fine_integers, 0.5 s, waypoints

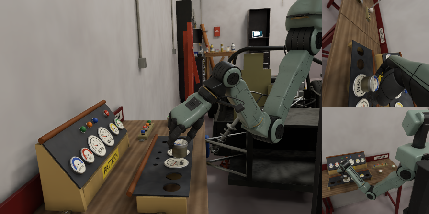R 612 341 133, 29 -37 -88, 77 63 -1, 31, tips 20 22 149, 20 90 150, 8 54 76, -13 51 67. Base. Camera 629 1192 450, 5 -97 -23, -100 -3 -5
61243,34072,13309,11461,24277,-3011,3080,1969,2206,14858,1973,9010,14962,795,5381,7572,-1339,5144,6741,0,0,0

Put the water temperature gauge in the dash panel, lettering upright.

63927,47200,12355,11221,24344,-2818,1602,2055,3833,14572,2167,7358,14677,797,5306,7633,-1334,5063,6789,-8,0,-1
